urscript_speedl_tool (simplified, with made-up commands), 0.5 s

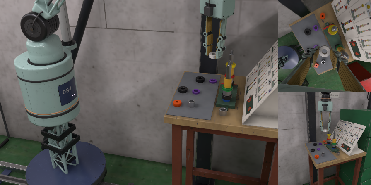R 294 573 1347, 0 100 1, 62 1 -78, 43. Base. Camera 1653, -3 49 87, 100 5 0

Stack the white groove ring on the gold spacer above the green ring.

speedl(in_tool([-0.019, 0.162, -0.049, 0.00, 0.01, -0.09]), a=5)
rq_move(199)
set_base([0.000, 0.000, 0.000])
